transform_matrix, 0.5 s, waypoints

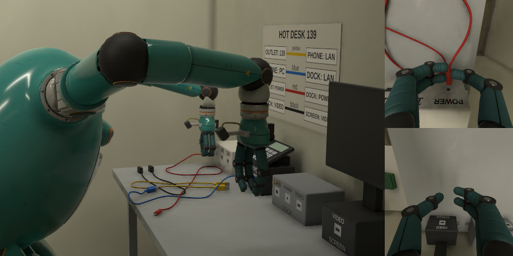R 416 -452 155, -1 0 -100, -10 99 0, 19, tips 0 -19 146, 12 17 146, -12 17 146. L 573 358 39, -3 0 -100, 5 100 0, 4, tips 0 12 128, 12 -9 130, -12 -10 130. Base. Camera -29 -1516 471, 28 95 -17, 96 -28 0
right matrix: -0.995 -0.101 -0.008 0.416 -0.101 0.995 0.001 -0.452 0.008 0.001 -1.000 0.155; gripper: 0.019; thumb: 0.000 -0.019 0.146; index: 0.012 0.017 0.146; middle: -0.012 0.017 0.146
left matrix: -0.998 0.052 -0.030 0.573 0.052 0.999 0.002 0.358 0.030 0.001 -1.000 0.039; gripper: 0.004; thumb: 0.000 0.012 0.128; index: 0.012 -0.009 0.130; middle: -0.012 -0.010 0.130
base: 0.000 0.000 0.000

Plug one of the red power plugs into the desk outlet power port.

right matrix: -0.995 -0.101 -0.007 0.416 -0.101 0.995 0.001 -0.452 0.007 0.001 -1.000 0.155; index: 0.012 0.018 0.146
left matrix: -0.998 0.044 -0.039 0.576 0.044 0.999 0.005 0.357 0.039 0.003 -0.999 0.038; gripper: 0.000; thumb: 0.000 -0.005 0.117; index: 0.012 0.005 0.121; middle: -0.012 0.005 0.121
